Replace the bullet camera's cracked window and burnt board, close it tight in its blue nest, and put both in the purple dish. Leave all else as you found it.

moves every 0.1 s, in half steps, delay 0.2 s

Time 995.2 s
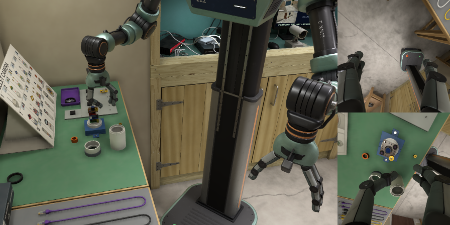C532 R439662521500600500578500562037t500499642i512552646m488553646e476605592 L569634387500600500418500558126t500575645i512426647m488426647e613601449

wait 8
R491502511
R482506522
R479508528
R481508528
R488506521
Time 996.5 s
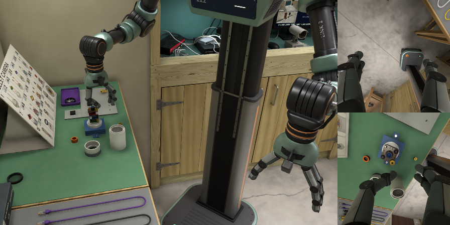C532 R436664524500600500578500562039t500498642i512554647m488554647e473602595 L569634387500600500418500558126t500575645i512426647m488426647e613601449

R493506511
R500510504
R502516502
R502512500
R504510504500508500500t500497501
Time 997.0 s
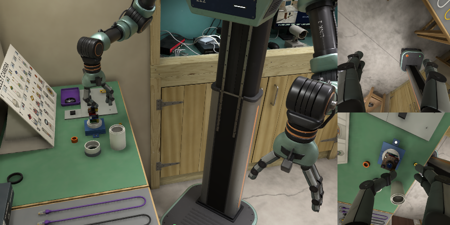C532 R434666527500600500578500562037t500500641i512554647m488554647e471601597 L569634387500600500418500558126t500575645i512426647m488426647e613601449

R504508504500546498500t500494503
R502508502500590498500t500491505
R502508500500614498500t500489507
R504508500500622500500
R502508498500622500500
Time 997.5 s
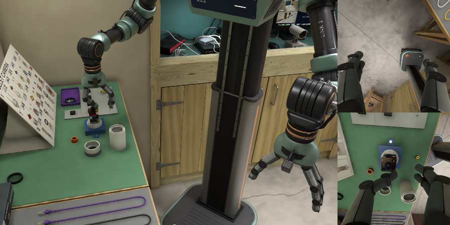C532 R434666527500600500599500515037t500499640i512554647m488554647e471601597 L569634388500600500418500558126t500575645i512426647m488426647e613601449

R500510498500622500500t500490506
R498512498498624498500t500490506
R496512500498622498500
R494512499500620500500
R494514501500622500500t500491505
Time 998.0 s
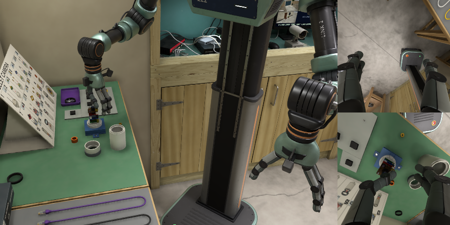C532 R435665526500600500561500421040t500497643i512554647m488554647e471602596 L570634388500600500418500558126t500575645i512426647m488426647e613601448

R494514501500622500500t500492504
R494514503500624500500t500493503
R493514505500624500500t500493502
R495514508498624500500t500495501
R495514508498622500500t500496501
